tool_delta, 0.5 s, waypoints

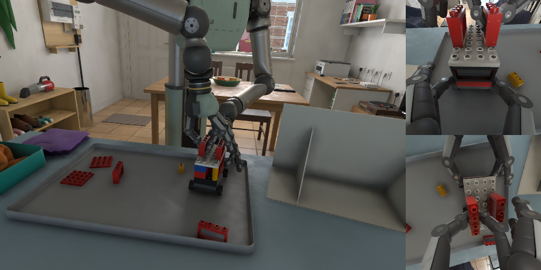R 22 281 620, 14 99 -4, 96 -14 -25, 0, tips 0 -9 144, 23 78 145, 0 4 146, -23 78 145. L 59 362 673, -20 43 -88, -96 7 26, 58, tips 0 40 145, 23 -77 145, 0 -36 147, -23 -78 145. Base. Camera 410, 2 38 92, 100 -6 0

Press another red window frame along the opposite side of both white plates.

R500498507500500500500t500511495i500501500m500481490r500500500 L499500500500500500485t500481496i500499499m500529492r500500500 B500500500
